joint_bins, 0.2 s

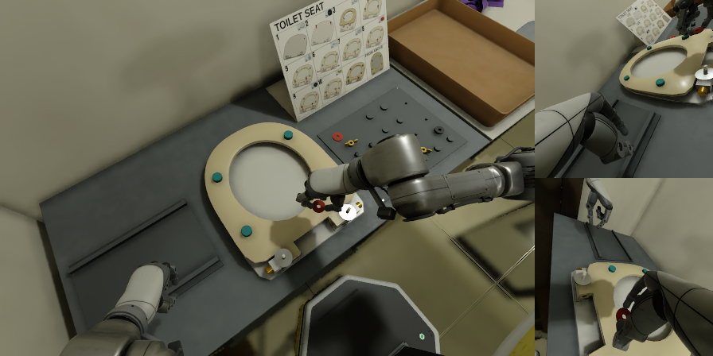R joints 18 23 -57 126 16 -79 31, 430 15 99, -7 5 -100, 72 69 -2, 12, tips 17 32 123, 18 72 124, 7 48 68, -11 47 60. L joints -8 63 -17 126 48 -50 9, 463 384 105, 0 0 -100, -87 50 0, 5, tips 16 -35 135, 17 -65 135, 7 -47 81, -11 -43 71. Torso joints 844. Base. Camera 295 226 711, 40 -22 -89, -56 -83 -4

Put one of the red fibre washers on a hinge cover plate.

132 108 117 116 116 123 134 0 128 128 128 128 128 128 128 128 128 128 128 128 128 128 128 128 128 128 128 12 128 128 128 128 128 128 128 128 128 128 128 128 128 128 128 128
